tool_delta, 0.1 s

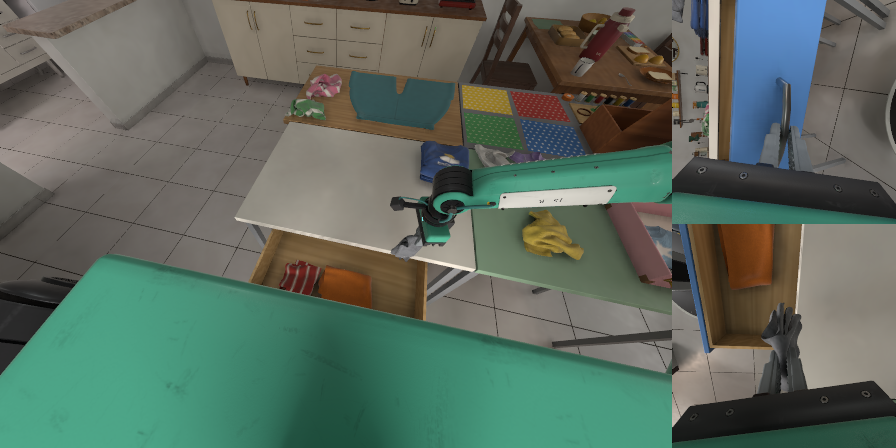R 225 539 285, 1 100 2, 2 -2 100, 9. L -32 785 86, 32 46 83, -15 89 -44, 12. Base. Head 12 58. Camera 1504, 0 85 53, 100 0 0

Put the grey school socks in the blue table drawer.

R507489511498501511496 L501501500500501501488 B500500500
